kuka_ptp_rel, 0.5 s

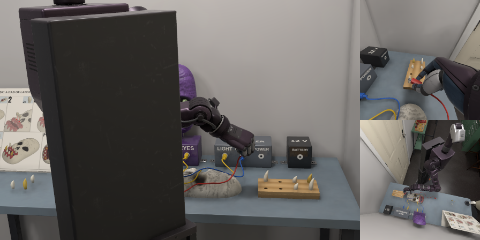R joints 39 -9 116 129 -21 -54 33, 77 -498 927, 26 -47 -84, -87 -48 0, 3, tips 14 27 104, 14 48 106, 6 37 57, -9 35 51, -18 34 46. Torso joints 786. Base. Camera -813 347 1390, 79 -55 -28, -58 -81 -5

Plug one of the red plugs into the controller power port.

PTP_REL {A1 2.76, A2 12.66, A3 -1.72, A4 -12.93, A5 -0.37, A6 1.11, A7 -11.58}
GRIP(0.0)
